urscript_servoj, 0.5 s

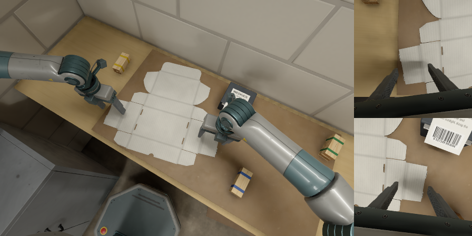R joints 90 47 -96 110 -90 79 -122, 573 -226 65, 0 9 -100, 7 -99 -9, 86. L joints 90 46 -98 116 -92 79 -106, 542 203 64, 1 -8 -100, 8 -99 8, 87. Torso joints 753. Base. Camera 354 -176 764, 33 15 -93, 37 -93 -1
servoj([1.5632, 0.8207, -1.6798, 1.9112, -1.5736, 1.3867, -2.1256]) # right
rq_move(84) # right
servoj([1.5764, 0.8102, -1.7026, 2.0272, -1.6076, 1.3719, -1.8476]) # left
rq_move(82) # left
set_torso([0.753])
set_base([0.000, 0.000, 0.0000])

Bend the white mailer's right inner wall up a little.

servoj([1.5177, 0.8078, -1.7182, 1.8868, -1.6214, 1.3295, -2.1407]) # right
servoj([1.5166, 0.8000, -1.7275, 2.0141, -1.6739, 1.3293, -1.8415]) # left
set_torso([0.754])
set_base([0.000, 0.000, -0.0001])
